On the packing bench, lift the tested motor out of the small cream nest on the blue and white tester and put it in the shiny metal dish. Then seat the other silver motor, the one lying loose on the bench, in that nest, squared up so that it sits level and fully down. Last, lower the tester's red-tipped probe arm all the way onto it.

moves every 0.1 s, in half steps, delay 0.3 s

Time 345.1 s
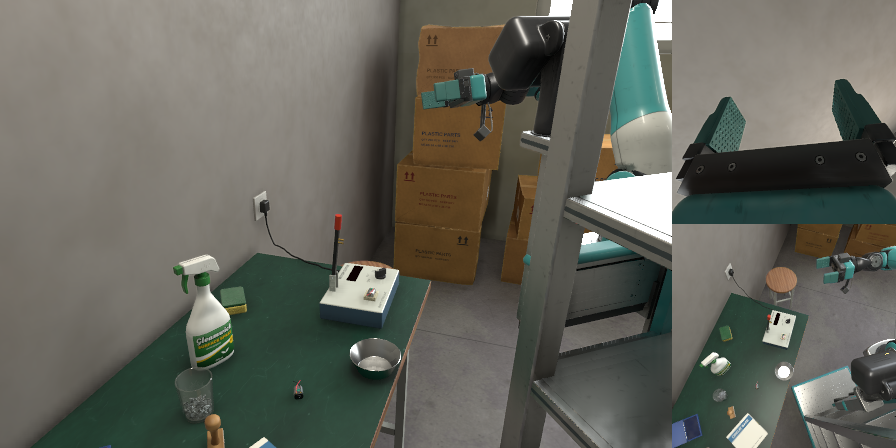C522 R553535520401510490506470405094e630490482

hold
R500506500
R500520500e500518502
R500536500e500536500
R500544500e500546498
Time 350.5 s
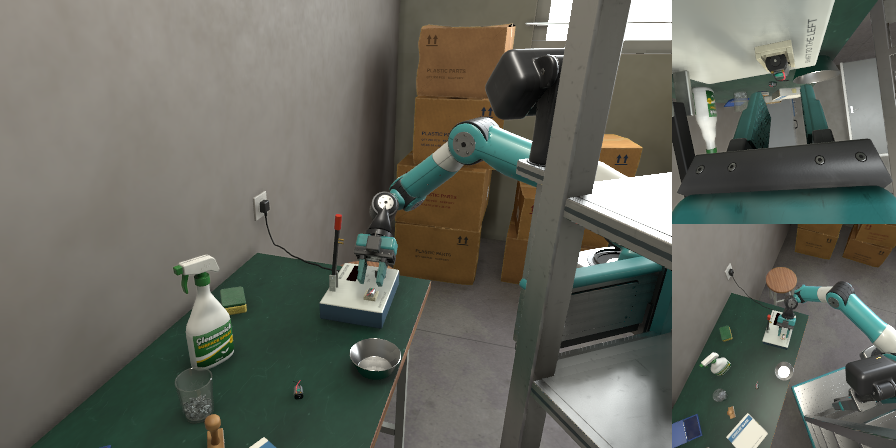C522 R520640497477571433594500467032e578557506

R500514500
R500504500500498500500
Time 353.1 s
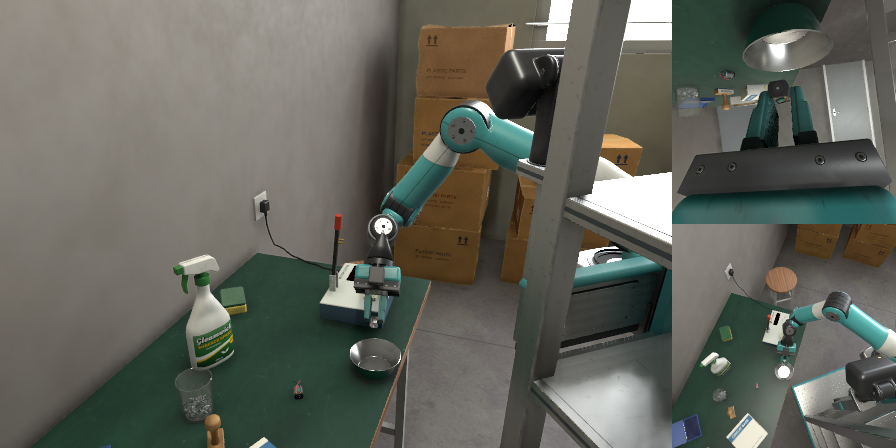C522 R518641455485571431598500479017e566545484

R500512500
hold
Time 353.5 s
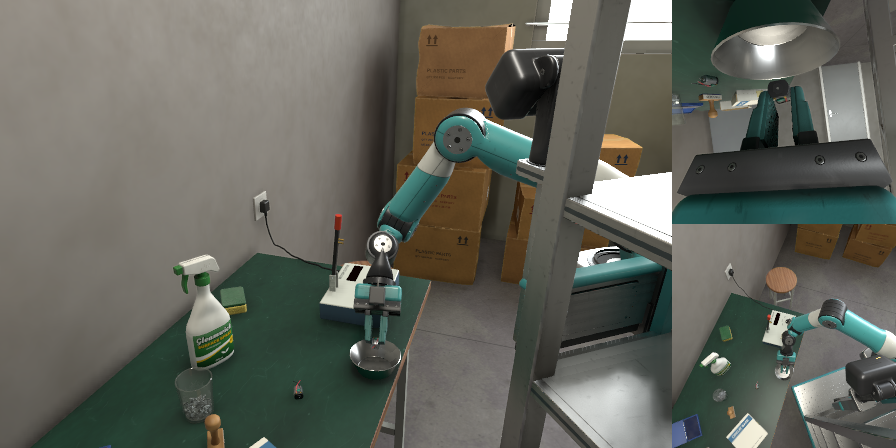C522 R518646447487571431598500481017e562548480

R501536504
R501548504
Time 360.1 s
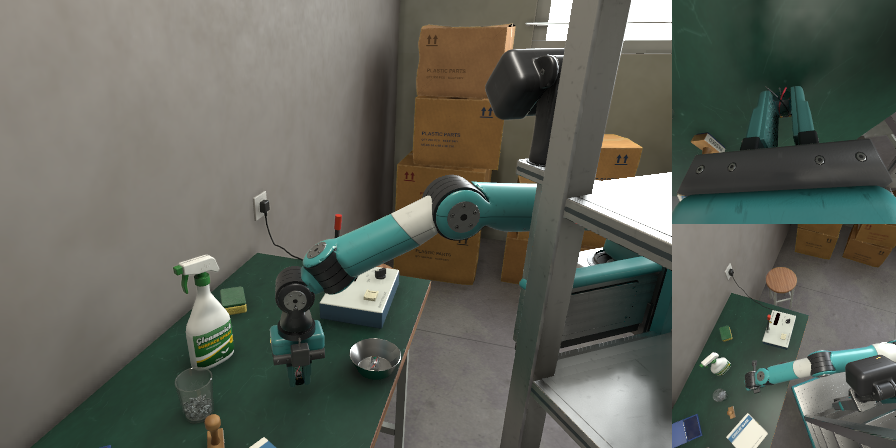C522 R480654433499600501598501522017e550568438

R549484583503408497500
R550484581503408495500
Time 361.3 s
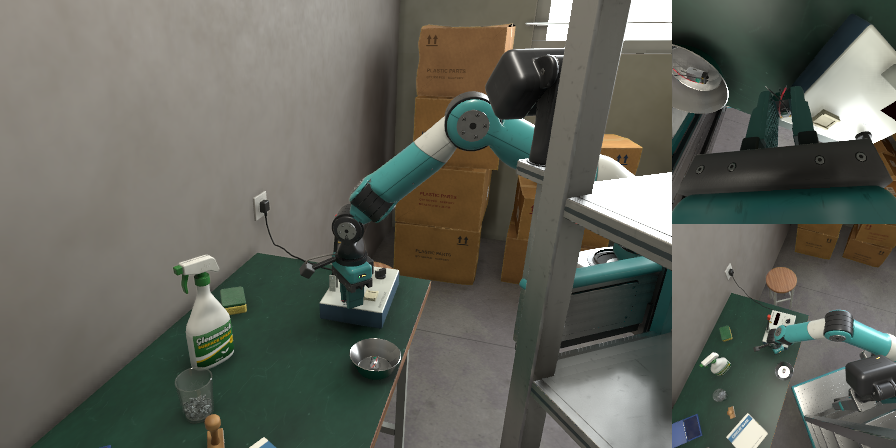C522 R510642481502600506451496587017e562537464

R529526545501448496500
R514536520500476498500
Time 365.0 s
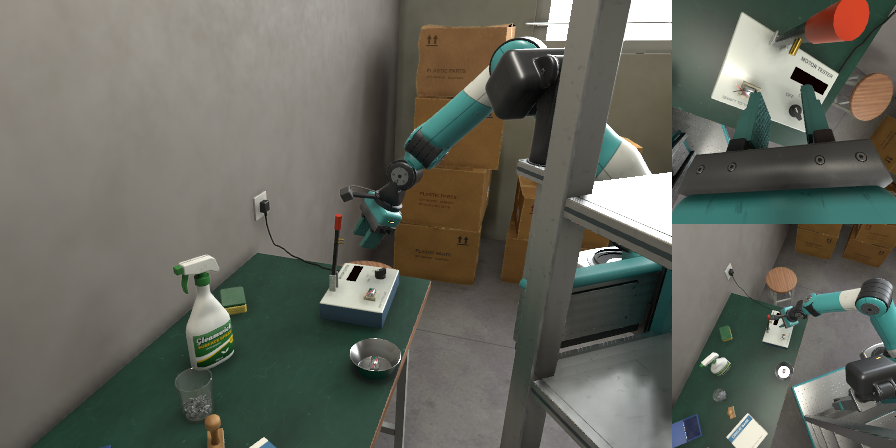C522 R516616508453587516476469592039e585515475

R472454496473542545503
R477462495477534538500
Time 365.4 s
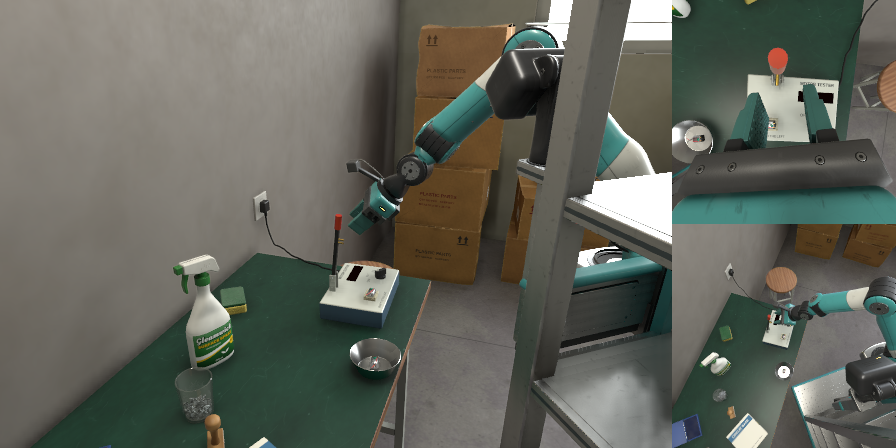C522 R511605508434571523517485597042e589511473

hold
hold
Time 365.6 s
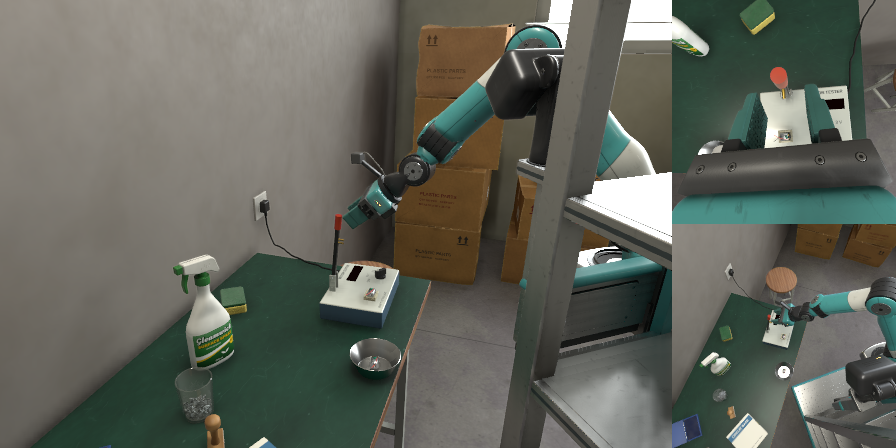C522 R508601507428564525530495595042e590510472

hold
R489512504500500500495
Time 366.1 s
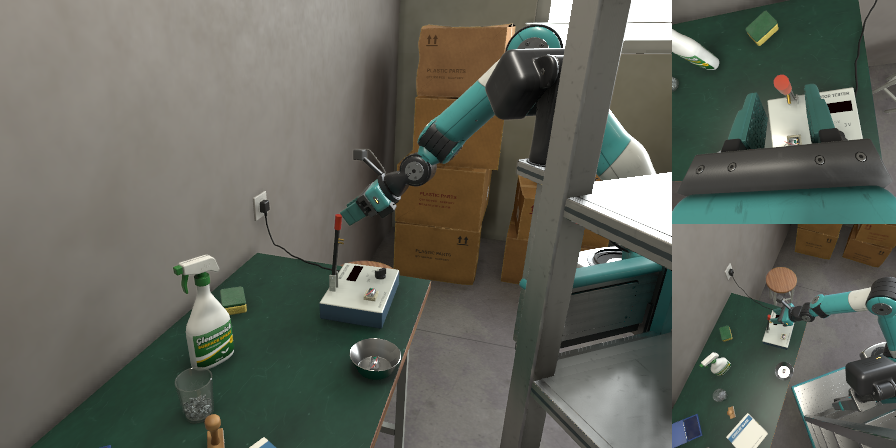C522 R508600507426562525533500595042e590510472

R471528510
R480518506
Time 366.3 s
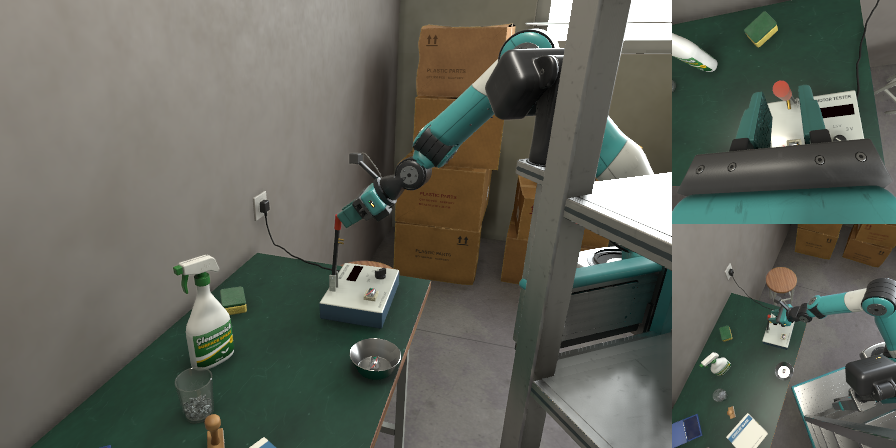C522 R505603508426562526533500594031e588512473

R489508504
R496504501500500500497
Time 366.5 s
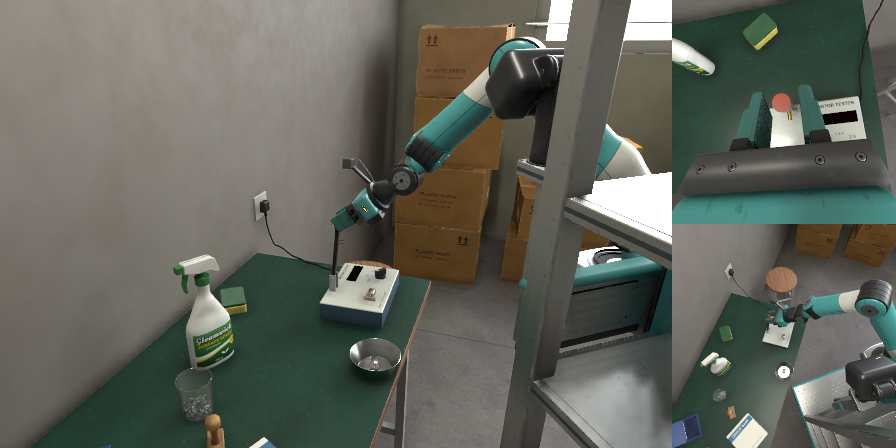C522 R501606509426562526533500595031e584515474

hold
R500500500500500500487
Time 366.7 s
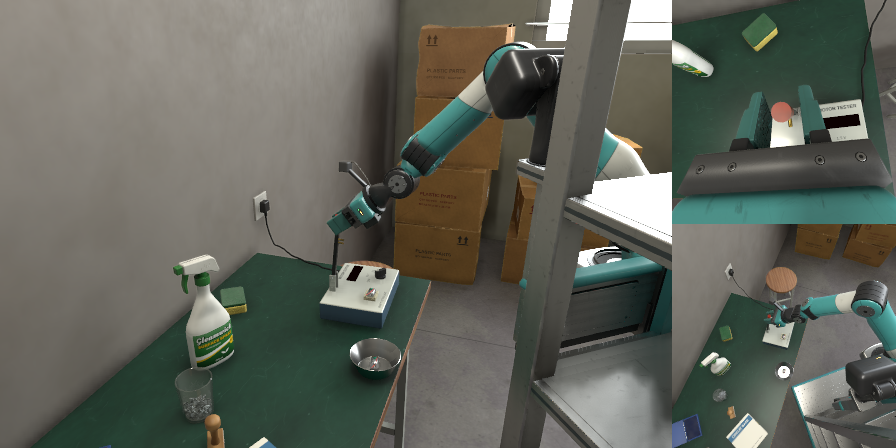C522 R499608510426562526533500595031e582517475

hold
R502498498500500500497
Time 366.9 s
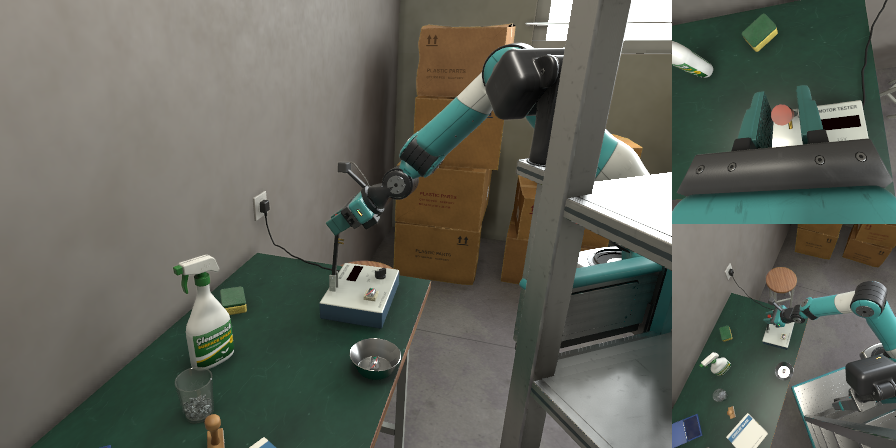C522 R499608510426562526533500595028e582518475

R515500495
R531504489502500502500
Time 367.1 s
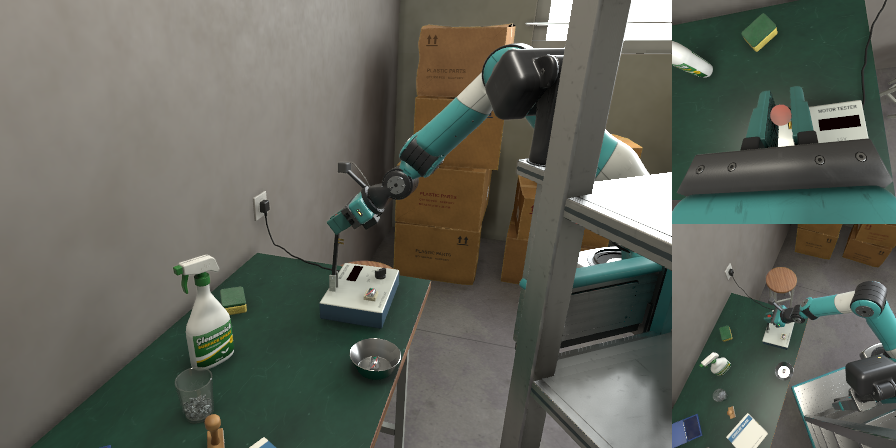C522 R499608510426562526533500595016e582518475

R553514481
R571524477502500502508
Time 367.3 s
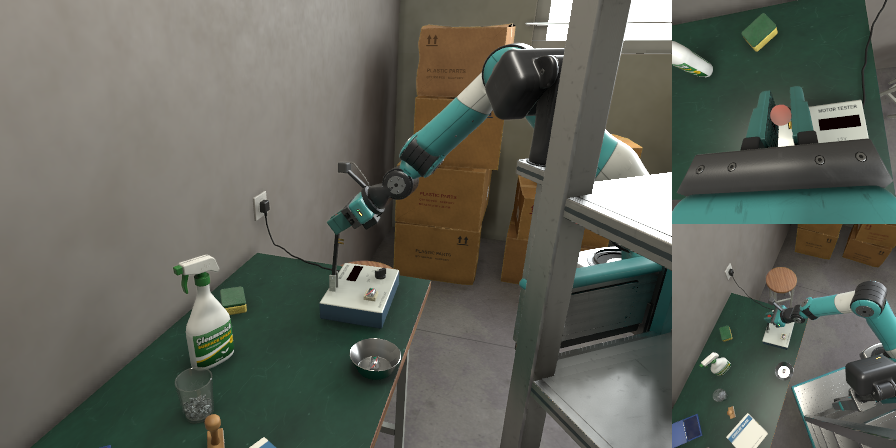C522 R499608510426562526533500594016e582518475

R578538472502500502500
R576550474503500503500
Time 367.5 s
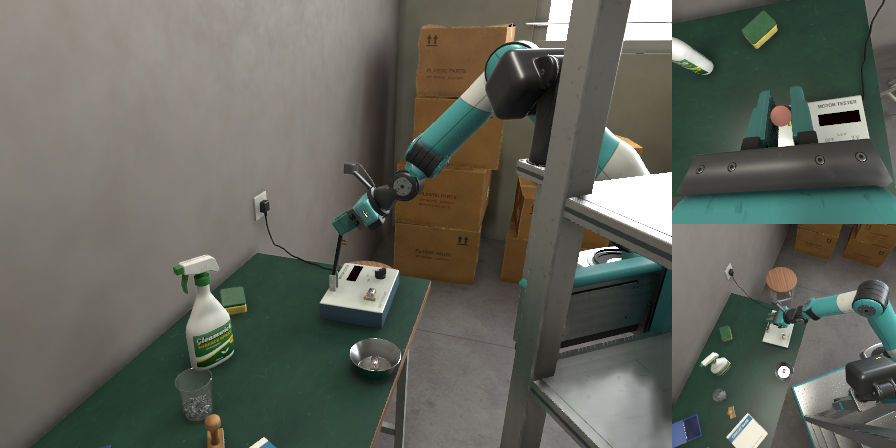C522 R503609509424560526533500595016e583517475

R569564476503500503500
R562574479502500502500
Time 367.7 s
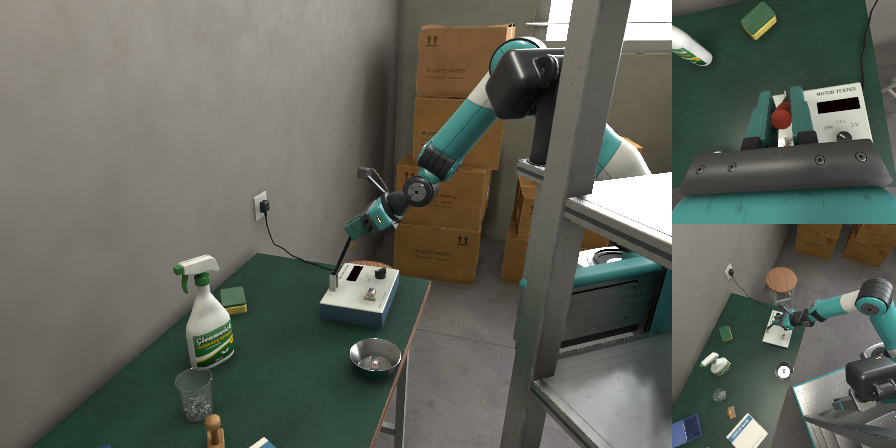C522 R511611506424559526533500595016e585515475

R553584483502500502500
R540586486501500504500
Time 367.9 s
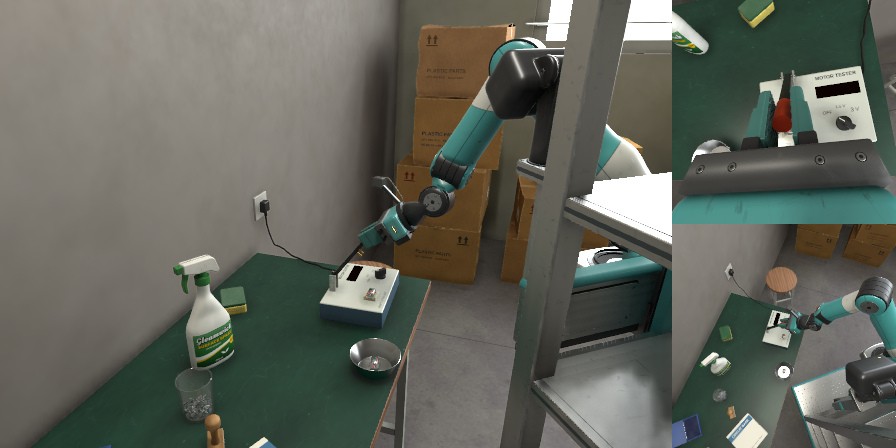C522 R518616503423558527533500595017e585516477

R528582492
R517572496502500502500
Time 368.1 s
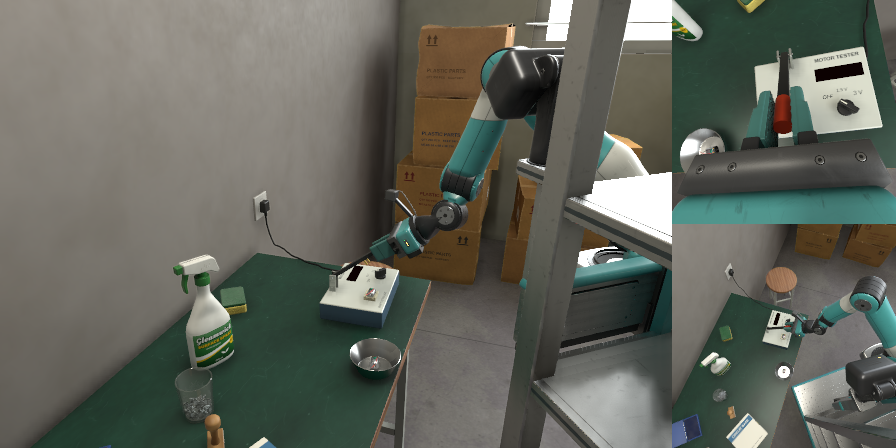C522 R525624501422556527532500595016e583520481

R509554498
R504542499502500502500
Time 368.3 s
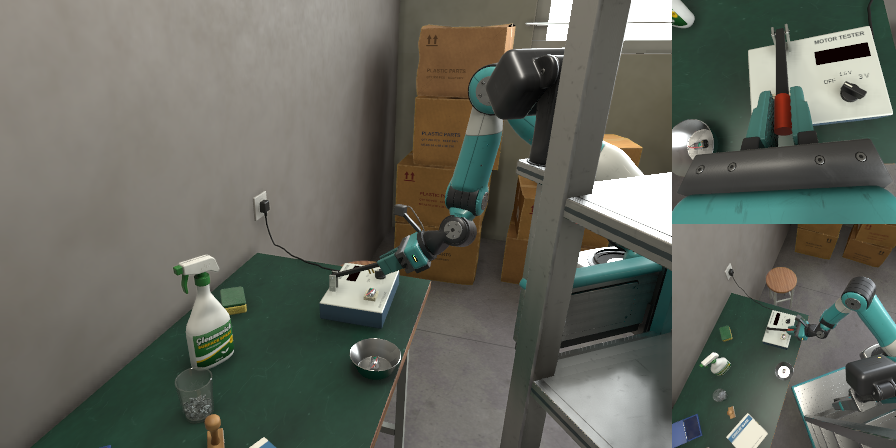C522 R529633500421555527532500595016e580527487

R502532500
R502528500
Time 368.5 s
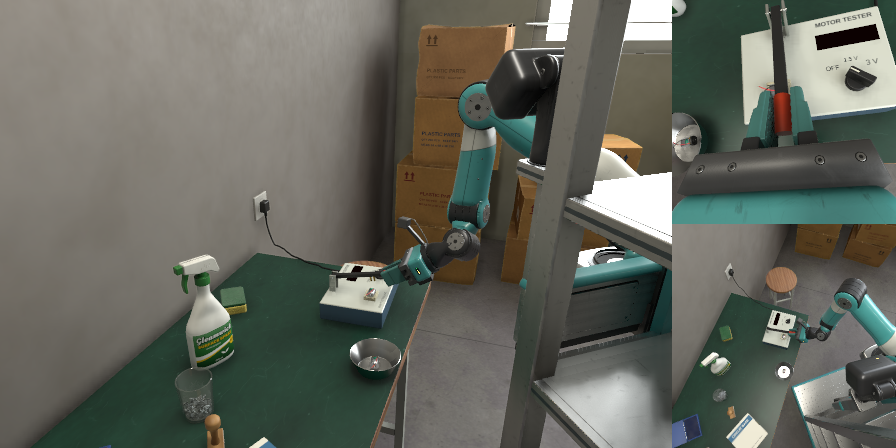C522 R530639499420554527532500595016e577535492

R500516500
hold
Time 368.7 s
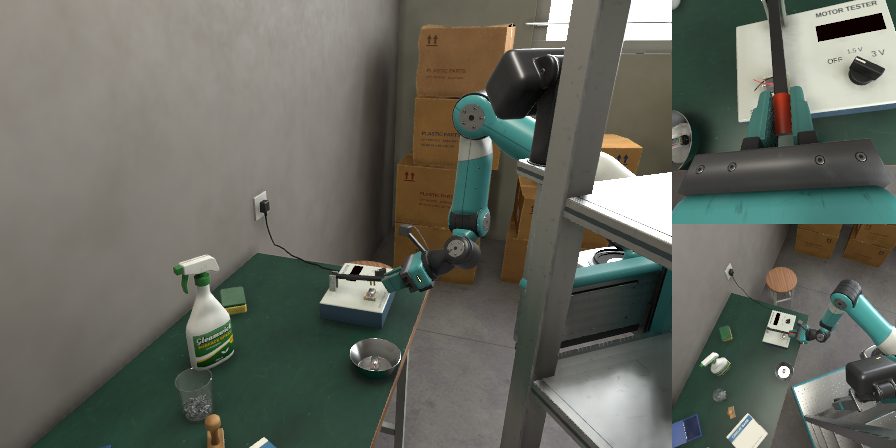C522 R530643499420553527532500595016e576541495

hold
hold
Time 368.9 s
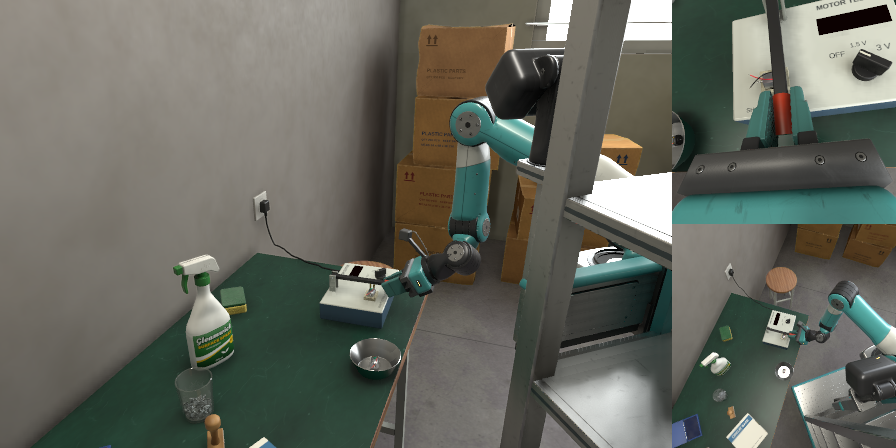C522 R530645499420553528532500595016e575545497

R500500500
hold
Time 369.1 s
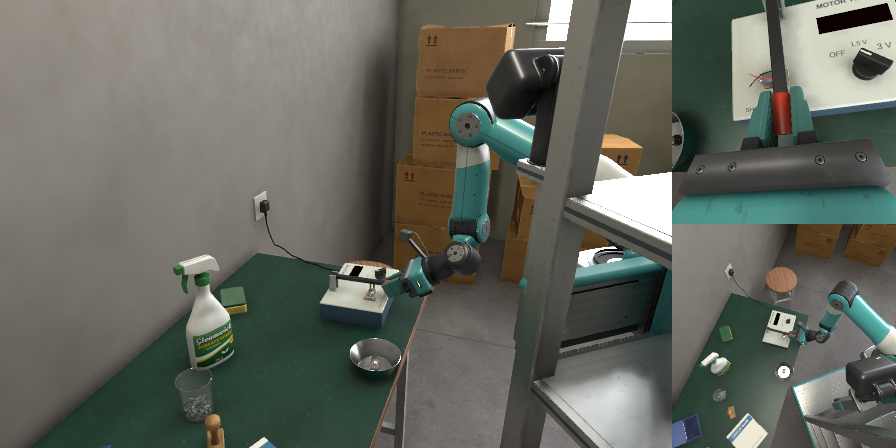C522 R530646499420553528532500595016e575545497

hold
hold
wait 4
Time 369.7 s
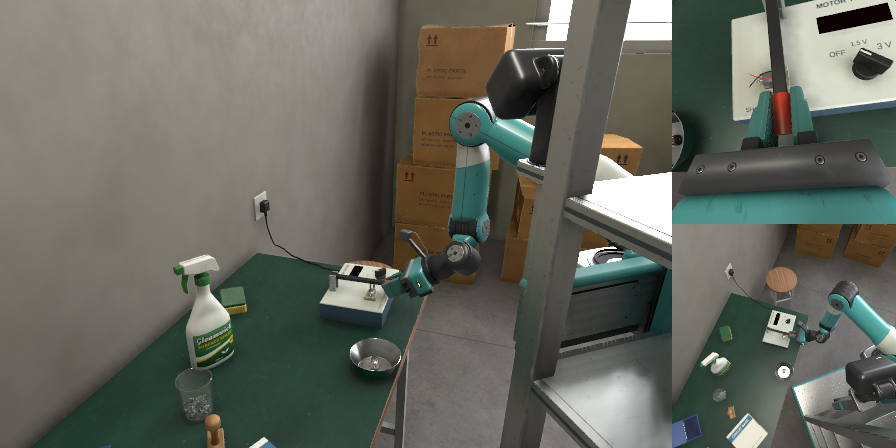C522 R530646499420553528532500595016e575545497

R500500500500500500516
hold
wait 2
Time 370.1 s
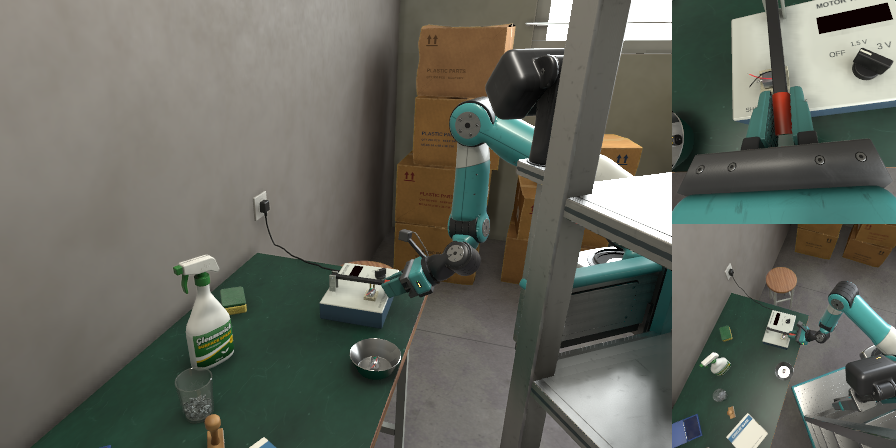C522 R530646499420553528532500595017e575545497

R500496500500500500505
R504484499
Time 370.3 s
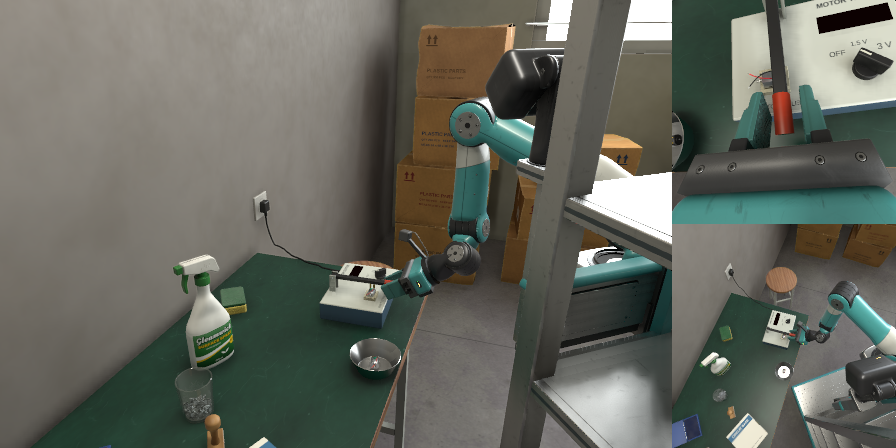C522 R530646499420553528532500595032e575545497

R511468496500500500513
R522446493
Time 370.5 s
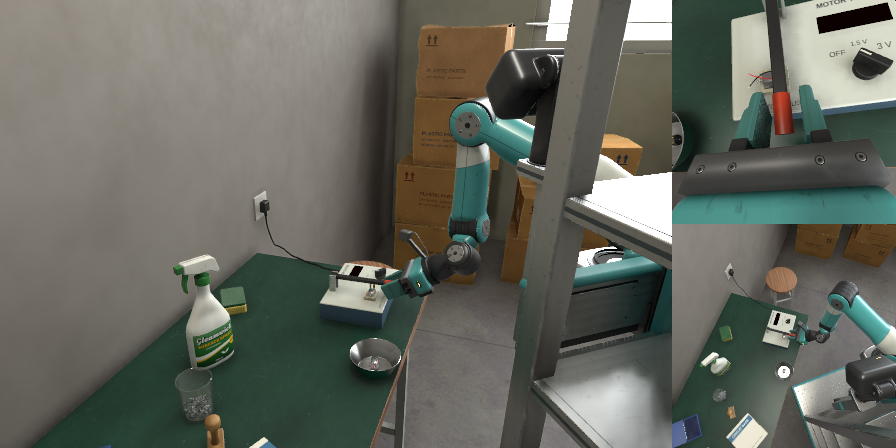C522 R530646499420553528532500595037e575545497

R526426492500500500513
R529414490
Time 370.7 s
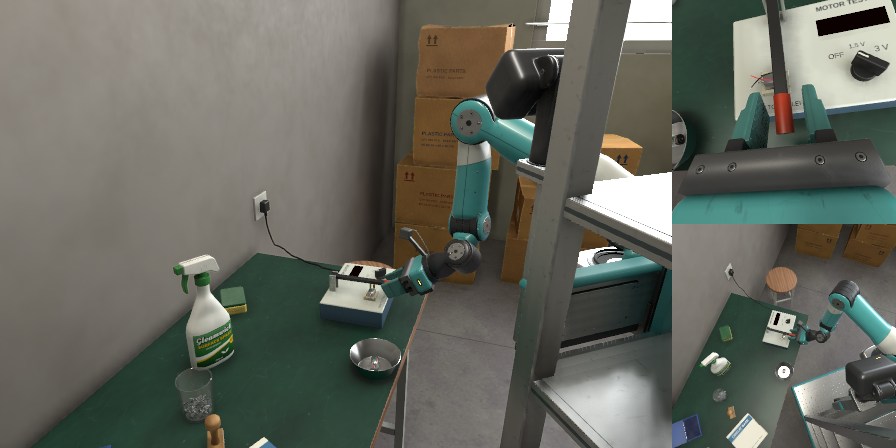C522 R531643499420553528532500595047e575544497

R527418490500500500507
R525434491
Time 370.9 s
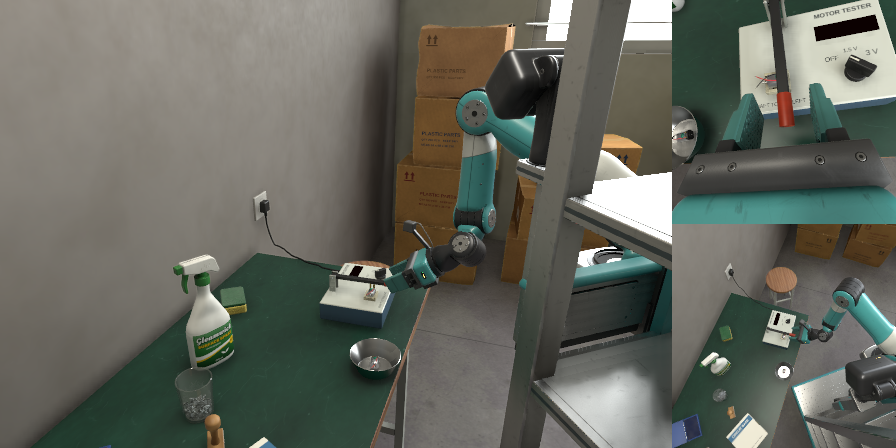C522 R533637498420553528532500595060e578539496

R517452496
R509474498
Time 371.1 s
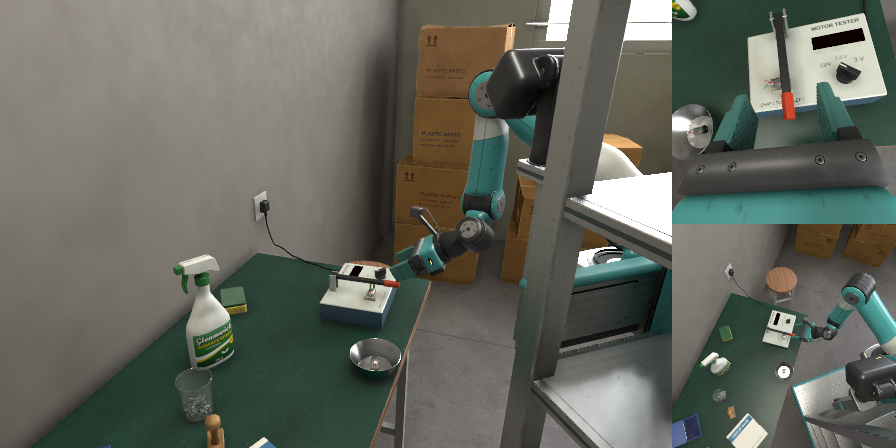C522 R536628497420553528532500595070e583530493

hold
hold
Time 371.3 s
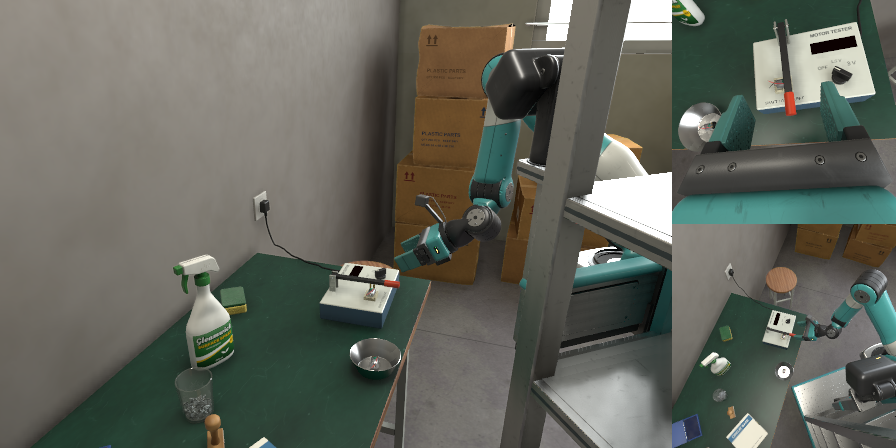C522 R539622496420553528532500595070e587522490

hold
hold
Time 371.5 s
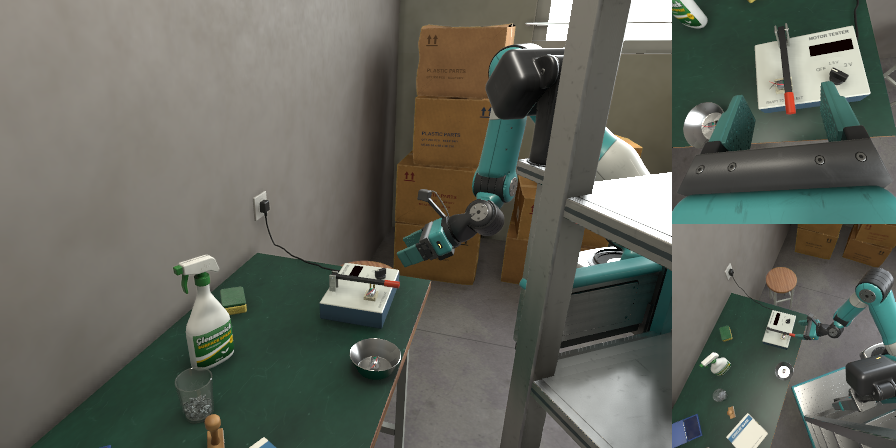C522 R539620496420553528532500595070e590519488

hold
hold
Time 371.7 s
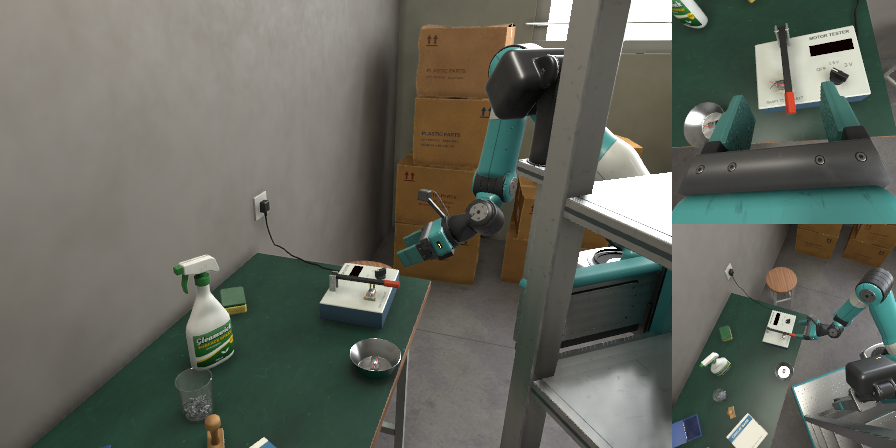C522 R539620496420553528532500595070e590519488

hold
hold
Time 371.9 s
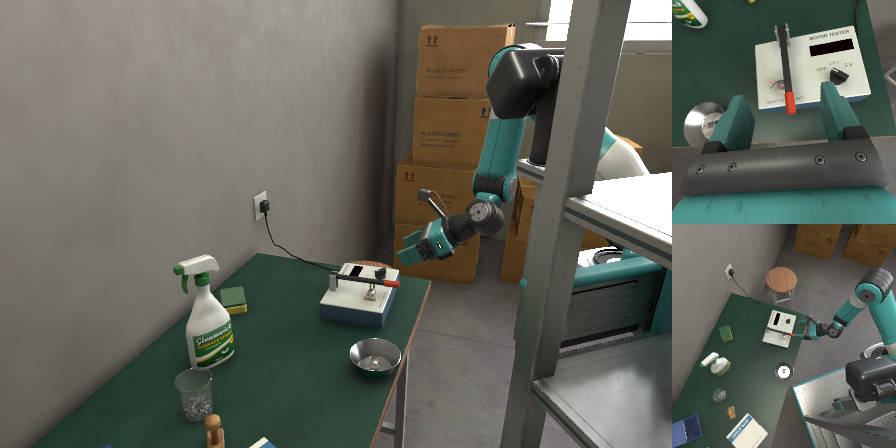C522 R539620496420553528532500595070e590519488

hold
hold
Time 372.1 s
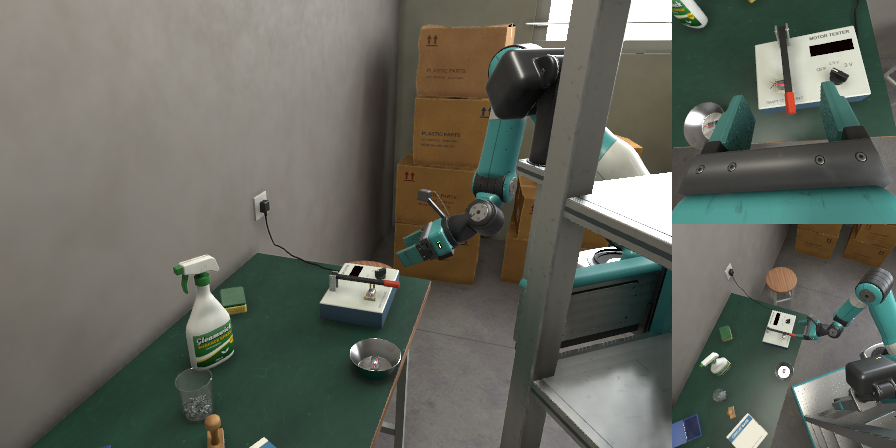C522 R539620496420553528532500595070e590519488

hold
hold
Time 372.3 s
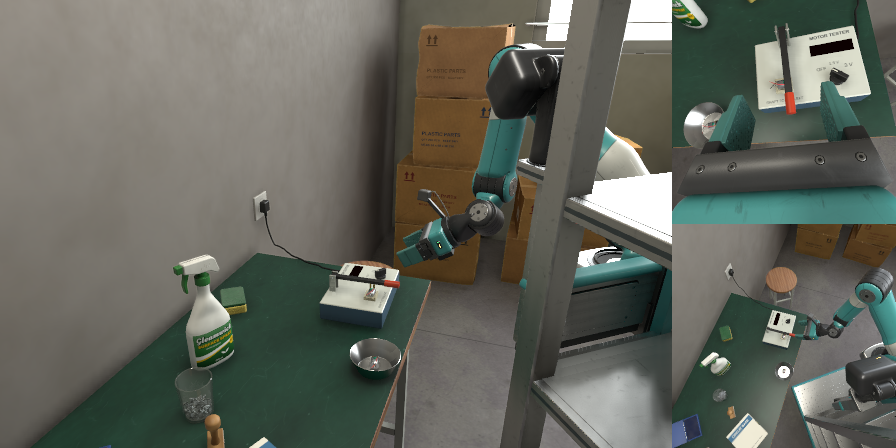C522 R539620496420553528532500595070e590519488

done
